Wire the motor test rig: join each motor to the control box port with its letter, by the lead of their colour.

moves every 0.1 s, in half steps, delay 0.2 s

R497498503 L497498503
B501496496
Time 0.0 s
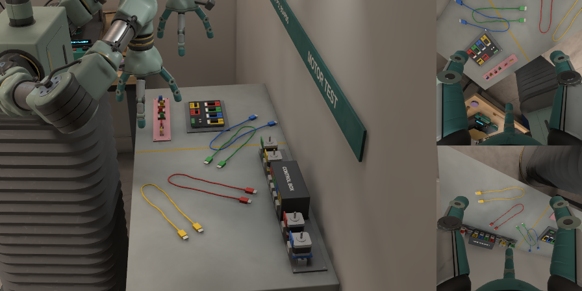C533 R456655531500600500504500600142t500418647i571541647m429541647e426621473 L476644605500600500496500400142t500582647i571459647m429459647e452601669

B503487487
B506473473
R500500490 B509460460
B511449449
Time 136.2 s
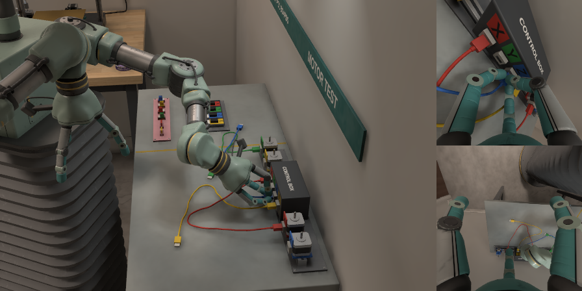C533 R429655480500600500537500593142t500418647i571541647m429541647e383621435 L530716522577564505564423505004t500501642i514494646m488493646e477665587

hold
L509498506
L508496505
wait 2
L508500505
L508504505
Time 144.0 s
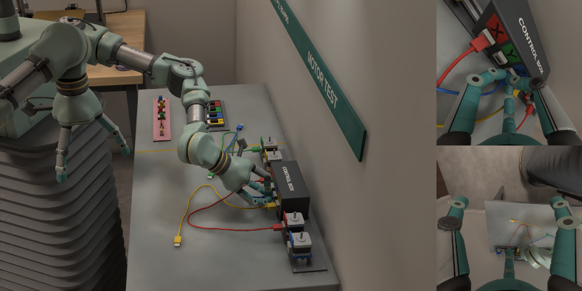C533 R430655480500600500537500593142t500418647i571541647m429541647e383621435 L530716522576564505564424504004t500500642i514494646m488492646e477665587

L509506504
hold
hold
L509504504
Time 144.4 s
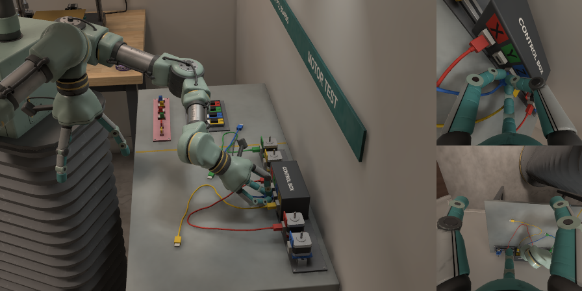C533 R429655480500600500537500593142t500418647i571541647m429541647e383621435 L530716522576564505564423504004t500500642i514494646m488492646e477665587

L509502504
L509500504
hold
hold
L509498504
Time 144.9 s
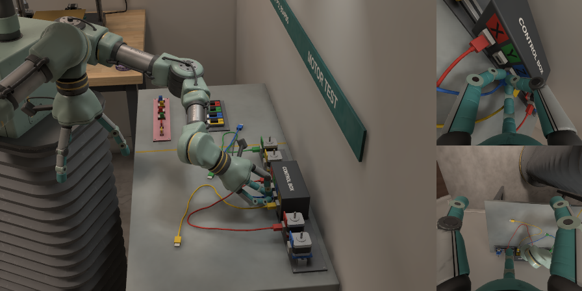C533 R430655480500600500537500593142t500418647i571541647m429541647e383621435 L530716522576564505564423504004t500500642i514494646m488493646e477665587

L507496503t501495496i477507487
Lt501495496
Lt501495497
L507500503t501495497
L507504503t501495497
L508506502t501495497
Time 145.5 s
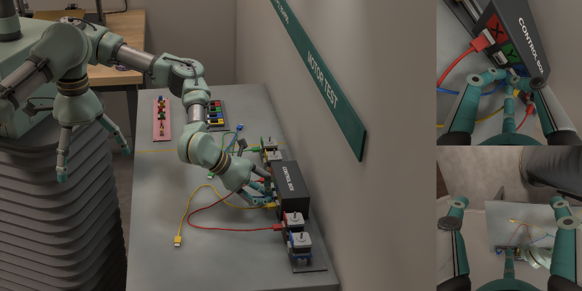C533 R430655480500600500537500593142t500418647i571541647m429541647e383621435 L530716522576565505564424504004t500500642i514494646m488493646e477665587

Lt501495497
L509500504t501495497
L509496504t501495497
Lt501495497
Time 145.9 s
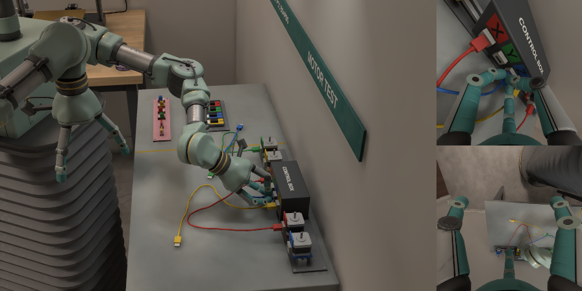C533 R429655480500600500537500593142t500418647i571541647m429541647e383621435 L530716522577564505564423504004t500500642i514494646m488493646e477666587

Lt501495497
L509500504t501495497
L509504504t501495497
L509506504t501495497
Lt501495497
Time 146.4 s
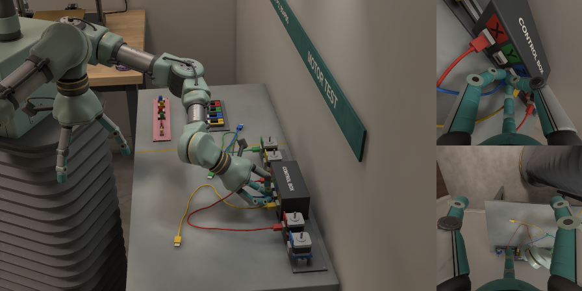C533 R430655480500600500537500593142t500418647i571541647m429541647e383621435 L530716522576565505564424504004t500500642i514494646m488493646e477665588

L509502504t501495497
L509500504t501495497
Lt501495497
Lt501495497
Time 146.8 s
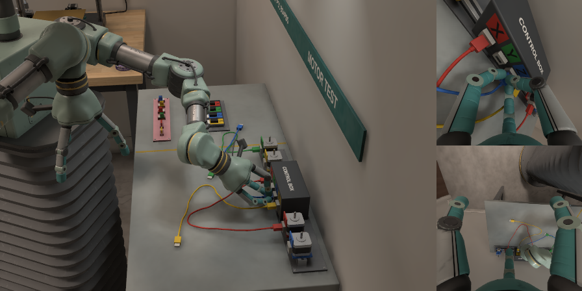C533 R429655480500600500537500593142t500418647i571541647m429541647e383621435 L530716522576564505564423504004t500500642i514494646m488493646e477666587

Lt501495497
Lt501495497
Lt501495497i476507486
Lt501495497
Lt501495497
L508496502t501495497
Lt501495497
Lt501495497
L507498503t502495497
L507502503t502495497
L507506503t502495497
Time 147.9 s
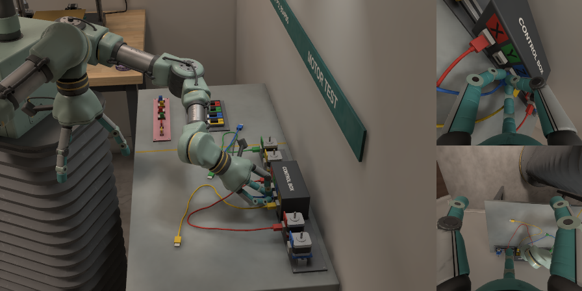C533 R430655480500600500537500593142t500418647i571541647m429541647e383621435 L530716522576565505564424504004t500500642i514494646m488493646e477665587

Lt502495497
L509502504t502495497
L509498504t502495497
L509496504t502495497
Lt502495497
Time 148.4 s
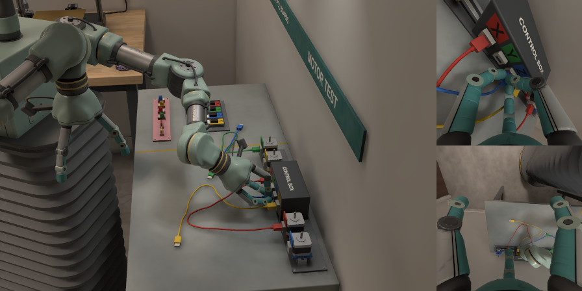C533 R429655480500600500537500593142t500418647i571541647m429541647e383621435 L530717522577564505564423504004t500501642i514494646m488493646e477666587

Lt502495497
L509502504t502495497
L509506504t502495497
Lt502495497
L509504504t502495497
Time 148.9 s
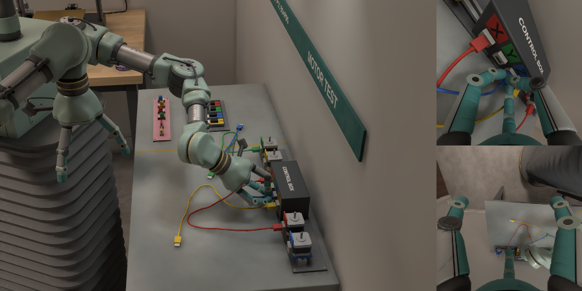C533 R430655480500600500537500593142t500418647i571541647m429541647e383621435 L530716522576565505564424504004t500500642i514494646m488493646e477665588

L509502504t502495497e499494494
L509500504t502495497
Lt502495497
Lt502495498
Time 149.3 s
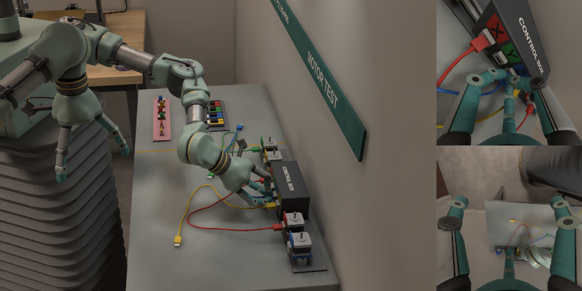C533 R429655480500600500537500593142t500418647i571541647m429541647e383621435 L530716522576564505564423504004t500501642i514494646m488493646e477666587

Lt502495498i476508486
Lt502495498
Lt502496497
L507500503t502497498i477507487m517511489
L502498503t502498499i479506489m516510491
L495496503t502499500i480505490m514509492
L492496503t502499500i481504490
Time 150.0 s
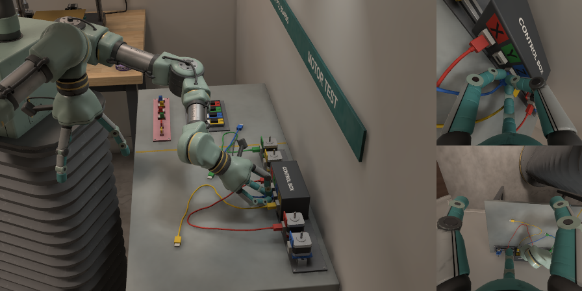C533 R430655480500600500537500593142t500418647i571541647m429541647e383621435 L530716522576564505564423504004t500500642i514494646m488493646e477664587

Lt502499500i482504491m513508493
L494496501t502499500m513507493
L494496501t502499499i483503491
Lt502499499i483503492m513506493
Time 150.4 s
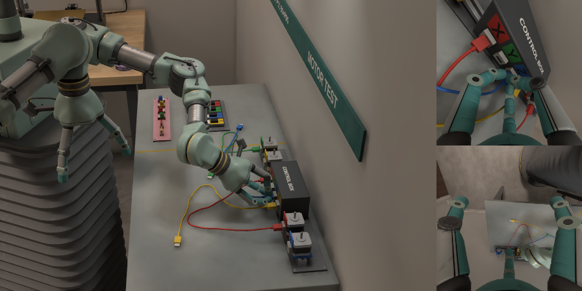C533 R430655480500600500537500593142t500418647i571541647m429541647e383621435 L530716522577564506564423505005t500502643i514494646m487494646e477665588

Lt502499499i484503492
Lt501499499m512505493
Lt501499499
L498496501t502494497i479506489m518508490
L504496502t502493496i478506487m520509488
L508494502t502493496
L509492504t502493496i477506487
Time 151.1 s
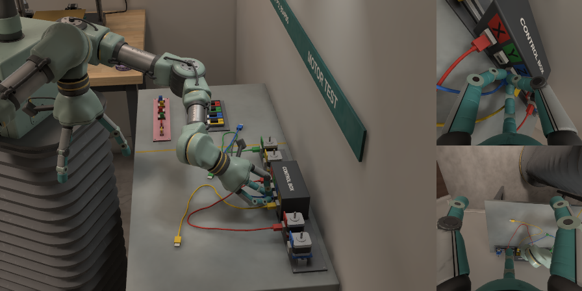C533 R430655480500600500537500593142t500418647i571541647m429541647e382621435 L530717522577564506564423505005t500502643i514495646m487494646e477665587

L509492504t502494497
L509492504t502494497
L509496504t502495497
L509500504t502495497i477507486
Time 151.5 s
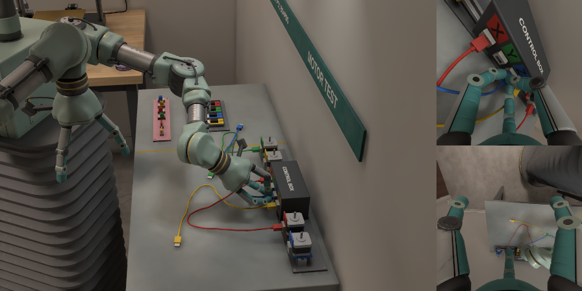C533 R430655480500600500537500593142t500418647i571541647m429541647e382621435 L530716522576564505564424504004t500501642i514494646m488493646e477664587

L508502505t502495497
Lt502495497
L509500504t502495497
L509496504t502495497
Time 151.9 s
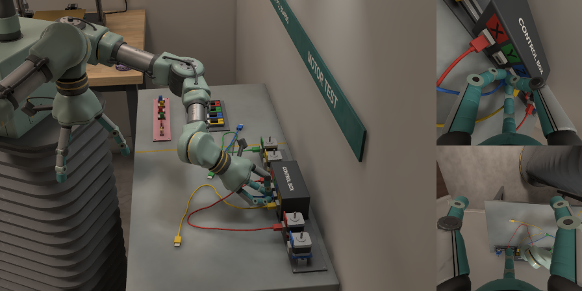C533 R429655480500600500537500593142t500418647i571541647m429541647e382621435 L530716522576564505564423504003t500500642i514494646m488493646e477664587

L509494504t502495497
Lt502495497
L509496504t502496497
L509500504t502496497m519511488
L508502505t502496497
Lt502496498
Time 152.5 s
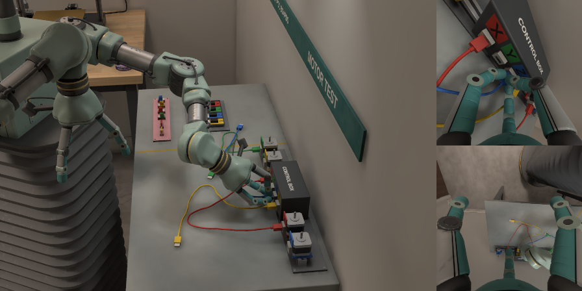C533 R430655480500600500537500593142t500418647i571541647m429541647e383621435 L530716522576565505565424504004t500500642i514494646m488492646e477664587

Lt502496498
L509498504t502495498
Lt502495497i476507486
Lt502495497
Lt502496497
Lt502496497
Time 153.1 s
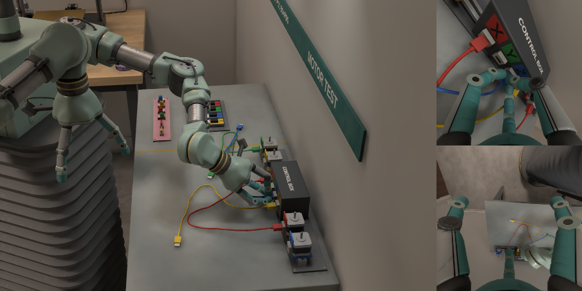C533 R430655480500600500537500593142t500418647i571541647m429541647e383621435 L530716522576565505564424504004t500500642i514494646m488493646e477665587

Lt502496497
Lt502496498
Lt501497498i482507490m515508491
L504498502t500499499i493502497m505503497
L499496503t500501500i501500500m499500500
L497496502t500502500i501499500m498499500
Lt500504500i502498499m497499500
Lt500504500i502498499m495498500
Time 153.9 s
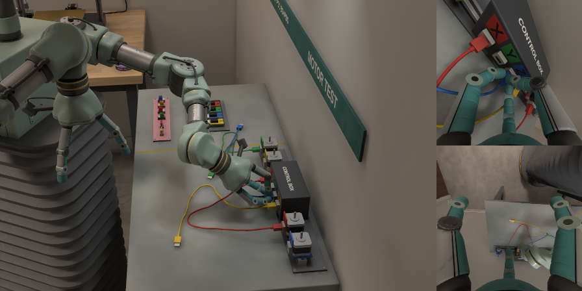C533 R430655480500600500537500593142t500418647i571541647m429541647e383621435 L530716522576564505564423505006t500501642i516494646m488492646e477665587

Li502498500
L495498503m494498501
L492500503i499500500
L489502502i497501500m494498501
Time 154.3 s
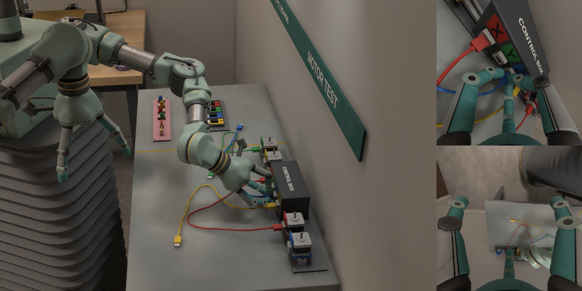C533 R430655480500600500537500593142t500418647i571541647m429541647e382621435 L530716522576564506564423505012t500505642i519492646m487491645e477665587

L489502502i497502500m494498502
L489500502
hold
hold
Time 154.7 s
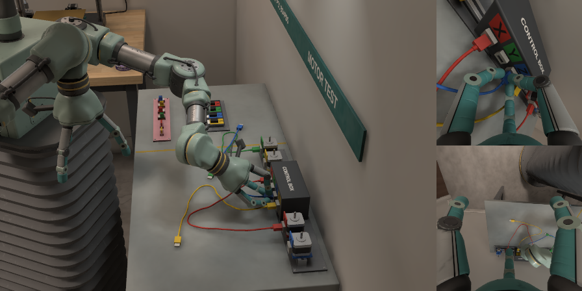C533 R430655480500600500537500593142t500418647i571541647m429541647e382621435 L529717522577564506564423505012t500505642i517493646m484492645e477665587

Lm498497502
Lm499497502
hold
Lt500504505i495500501m504501501
Li499497501m505502500
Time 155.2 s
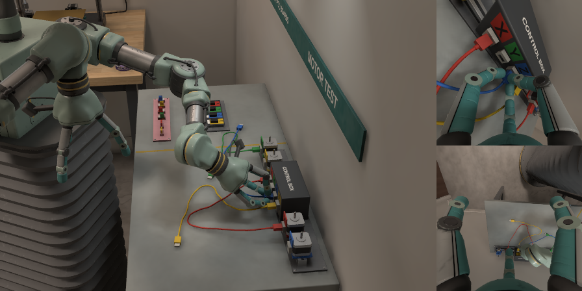C533 R430655480500600500537500593142t500418647i571541647m429541647e382621435 L529717522577564506564423505012t500505642i516493646m484492647e477665587

Lt500502504m506502500
Lt500497501i500498499m502500499
Lt500495500
Lt500499500i497501499m504501499
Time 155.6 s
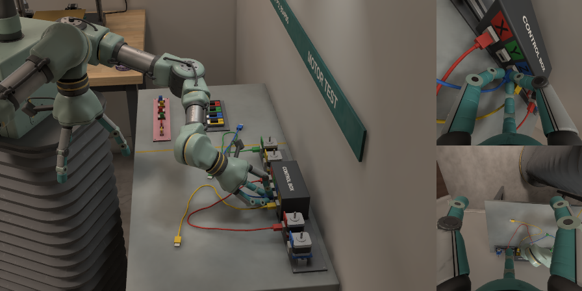C533 R430655480500600500537500593142t500418647i571541647m429541647e382621435 L528717521577564506564423505012t500509647i517492647m487493648e477665587

Lt500497497i492503497m508504496
Lt500495496i489505496m511506495
Lt500494496i489506495m512506494
Lt500494497i488506495m512506494
Lt500493497i487506494m513507493
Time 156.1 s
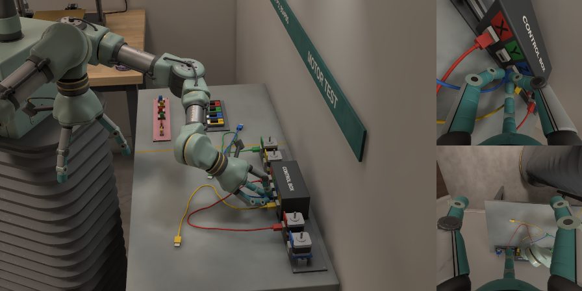C533 R430655480500600500537500593142t500418647i571541647m429541647e382621435 L529717522577564506564423505008t500506645i516493647m488494647e477665587

hold
Lm514507493
hold
Lt500492496i485507492m516508491
L504496502t500490494i482508490m519509489
L508496505i481509489m520510488
L509496504t500489493i480509488m520510487
L510494505i479510487m521511486
L510494505t500489493i478511487m522512485
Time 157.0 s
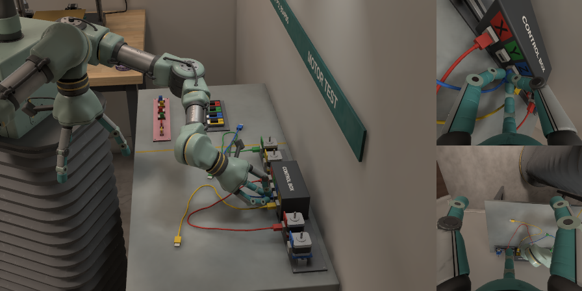C533 R430655480500600500537500593142t500418647i571541647m429541647e382621435 L529717522576564506564423505006t500504645i515493647m489494647e477665587

hold
L509500506
L508504505
Lt500491495i477510487
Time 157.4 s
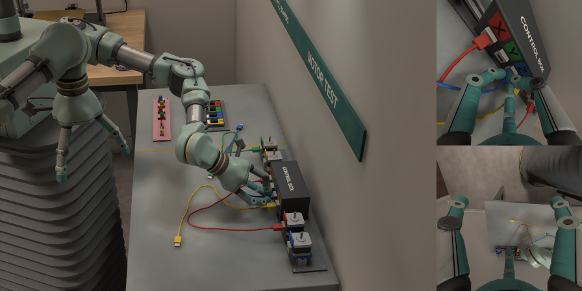C533 R430655480500600500537500593142t500418647i571541647m429541647e383621435 L529716521576564505564424505005t500502644i515493646m489494647e477665587

hold
L506498506
L509496506m523511485
hold
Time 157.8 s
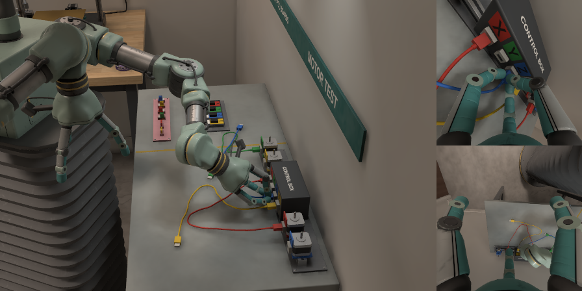C533 R430655480500600500537500593142t500418647i571541647m429541647e383621435 L529717521576564506564423505004t500502643i515493646m489495647e477665587

hold
L506500506i477509487m523510485
L506504506
Lt500493496
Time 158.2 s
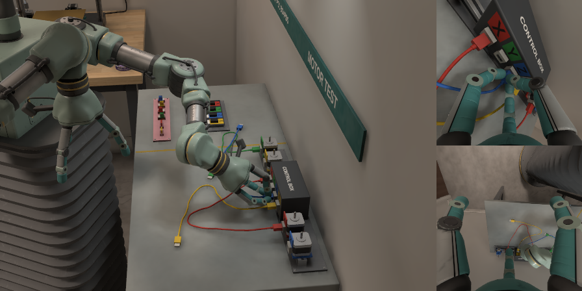C533 R430655480500600500537500593142t500418647i571541647m429541647e383621435 L529716521576564505564424505004t500501643i515493646m489494647e477665587

hold
hold
L509500506
hold
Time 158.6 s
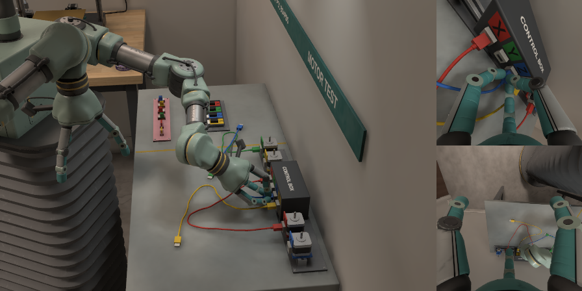C533 R430655480500600500537500593142t500418647i571541647m429541647e383621435 L529717521576564505564423505004t500501643i515493646m489494647e477665587

hold
L500498504t500495497i482507491m518508489
L495496503t500498499i494502497m507503497
L485494502t500501500i501500500m499500500
L475490501t500502500i502499500m499499500
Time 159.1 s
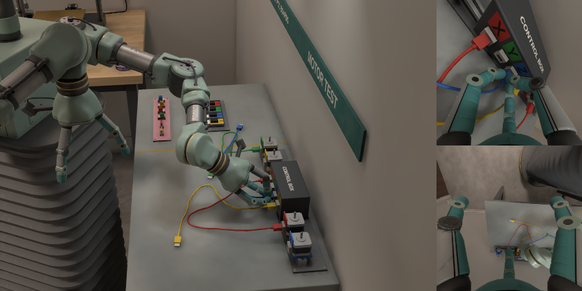C533 R430655480500600500537500593142t500418647i571541647m429541647e383621435 L529716521576564506564423505005t500502643i515493646m489494647e477665587

L462478500t500503500i502498500m498498500
L452462499t500504500i503497500m497498500
L450438498t500511502m497498500
L451426500498500501500t500511502i500499500
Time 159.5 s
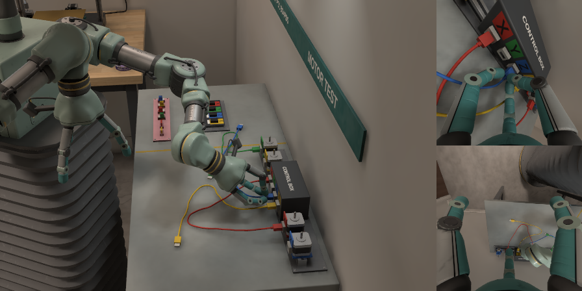C533 R430655480500600500537500593142t500418647i571541647m429541647e383621435 L526715521577564506564423505010t500505644i517491647m487493647e477665587

L460430511492504498500t500509502i497501500
L471446525482510494500t500505501
L477466543478520490500
L480478555473528486500
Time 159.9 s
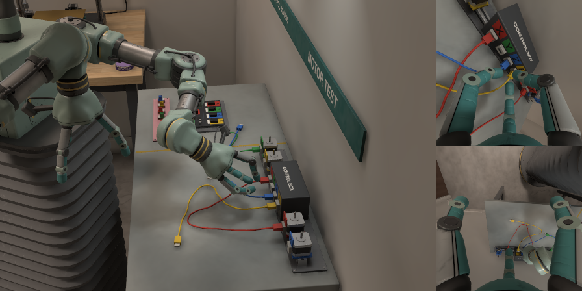C533 R430655479500600500537500593142t500418647i571541647m429541647e382621435 L519705521577564503564423506020t500516646i518490647m484491647e478660588

L480488559473534484500i499500500
L480496562475538483500
L480500559479542482500
L481500557484544482500
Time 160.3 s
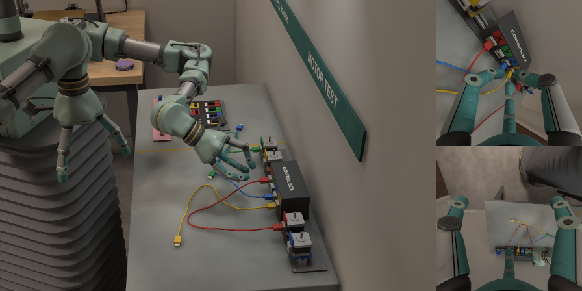C533 R430655480500600500537500593142t500418647i571541647m429541647e383621435 L516701528580557483559420508020t500518646i516491647m484491647e482660605

L483500556488544481500
L482502554493544481500e488494621
L483504553496546482500
L485504552497546480500
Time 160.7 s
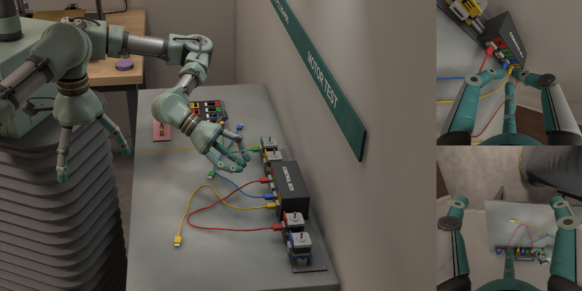C533 R430655480500600500537500593142t500418647i571541647m429541647e382621435 L513701537579547459552414502020t500518646i516491647m484491647e483663626

L487504551500546481500
L486504549503546482500
L485506547506546482500
L486506546506548482500
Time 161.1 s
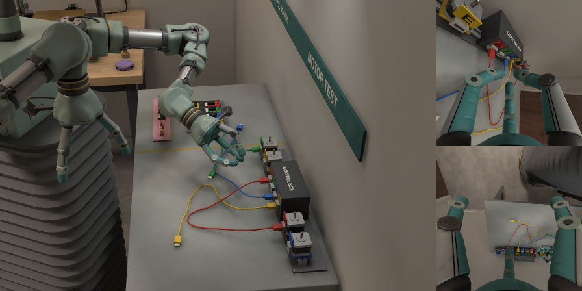C533 R430655480500600500537500593142t500418647i571541647m429541647e382621435 L511702543572539442543410493020t500518646i516491647m484491647e479661644

L485506544507548484500
L487506543509548485500
L487506543510546486500
L487508543513546487500
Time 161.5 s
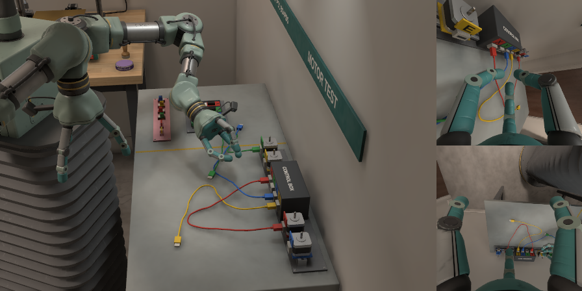C533 R430655480500600500537500593142t500418647i571541647m429541647e382621435 L509703551557534425529407479020t500518646i516491647m484491647e474658659

L488506541514546489500
L488508541515546490500
L487508539515546490500
L487510539516546492500
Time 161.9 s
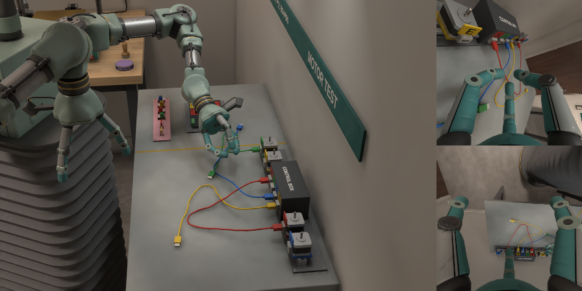C533 R430655480500600500537500593142t500418647i571541647m429541647e382621435 L507705557539537415515407467020t500518646i516491647m484491647e469654669

L486510537517546494500
L487510536518546496500
L486510535520546497500
L488510533521546499500
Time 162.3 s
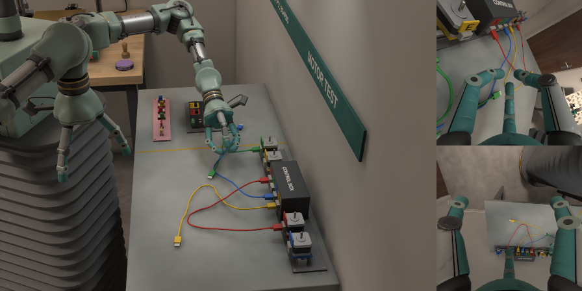C533 R430655480500600500537500593142t500418647i571541647m429541647e382621435 L505707562521542412502409458020t500518646i516491647m484491647e466651673

L487512532522546501500
L487514529523544502500
L485516526523544507500
L485520521523542507500
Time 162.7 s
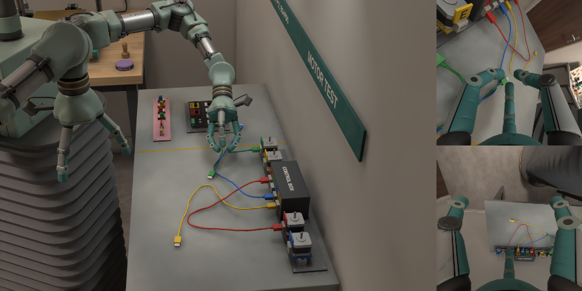C533 R430655480500600500537500593142t500418647i571541647m429541647e382621435 L502710569497553415488415448020t500518646i516491647m484491647e467648672

L486520516521536508500
L486520508516530507500
L487518501510518505500
L489514497
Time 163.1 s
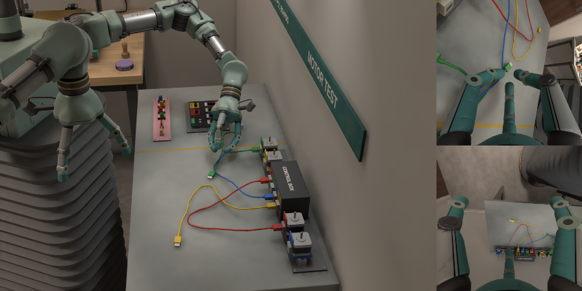C533 R430655480500600500537500593142t500418647i571541647m429541647e382621435 L500713572477562425478422442020t500518646i516491647m484491647e471646666

L492510495
hold
hold
L497498499
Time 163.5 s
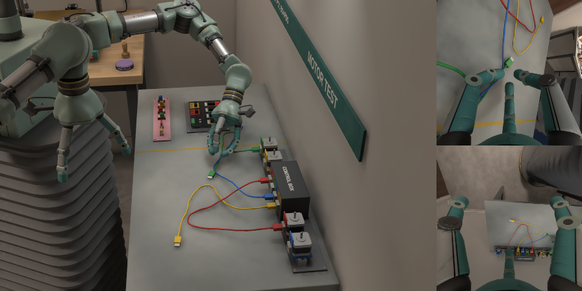C533 R430655480500600500537500593142t500418647i571541647m429541647e382621435 L498716572472564428476423441020t500518646i516491647m484491647e473646662

hold
hold
hold
hold
L496498498
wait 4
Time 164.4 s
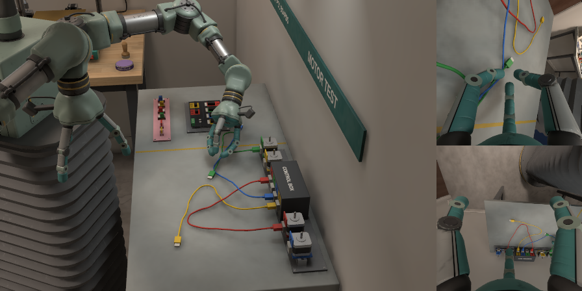C533 R430655480500600500537500593142t500418647i571541647m429541647e382621435 L498716572472564428476423441020t500518646i516491647m484491647e473647662

L494500487t500501501i501499500m500499500
L489504474
L480514453500498500500t500501500
L477526441500494500500
L478536445
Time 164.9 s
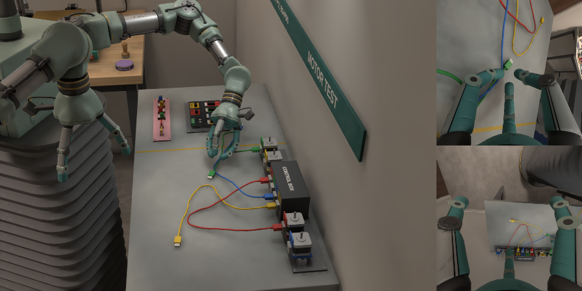C533 R430655480500600500537500593142t500418647i571541647m429541647e382621435 L497717569472564428477423441021t500519647i516490647m484491647e474647661

L482540459500494500500
L488536477
L494530490
hold
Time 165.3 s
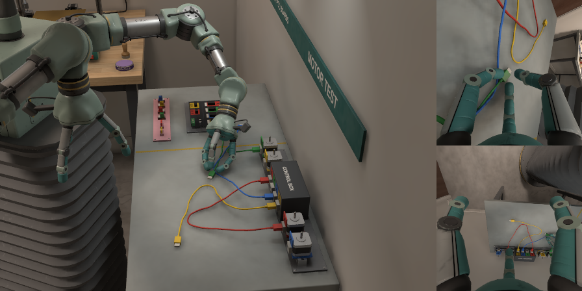C533 R430655480500600500537500593142t500418647i571541647m429541647e382621435 L495723561474564428478423440022t500519646i517490647m484491647e476650656

L496512500
Lm500497500
Li501494502m499496500
Li502492503m499495501
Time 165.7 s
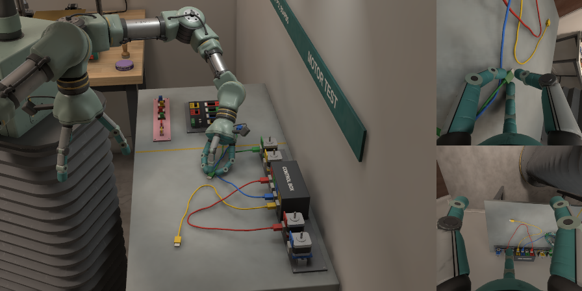C533 R430655480500600500537500593142t500418647i571541647m429541647e382621435 L495725561475564427479423440019t500519646i516495645m484494646e476652655

Li502491503m499494501
Lt500495500i498496502m504498501
Li498497502
Lt500495500i497498502m504499501
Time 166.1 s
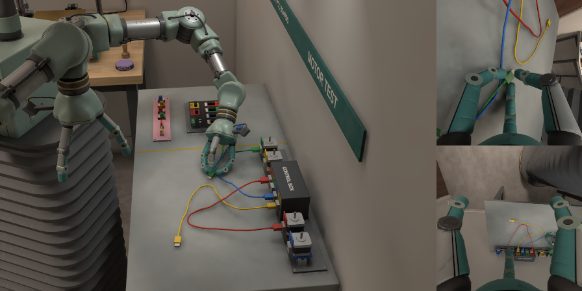C533 R430655480500600500537500593142t500418647i571541647m429541647e382621435 L495725561475564427479423440019t500519646i515495645m483494646e476652655

Lt500495500i501495501m500496500
Lt500495500
Lt500495500i502494501
L494504499t500495500
